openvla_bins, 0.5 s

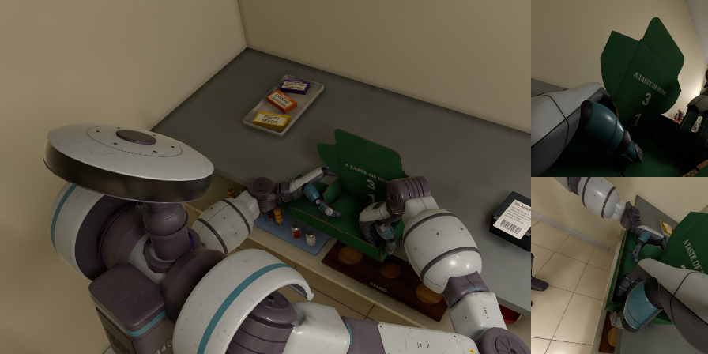R 317 185 1602, 27 78 57, -58 -34 74, 39, tips 22 33 152, 30 86 154, 6 98 155. L 238 61 1762, 85 49 -16, -51 86 -6, 93, tips 38 -3 152, 30 -116 155, 6 -116 154. Base. Camera 2215, -15 -69 -71

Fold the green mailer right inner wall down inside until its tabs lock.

129 129 129 125 129 127 68 128 130 128 128 126 128 128 125 128 127 124 126 124 127 130 234 128 128 128 128 128 128 128 128 128 128 128 128
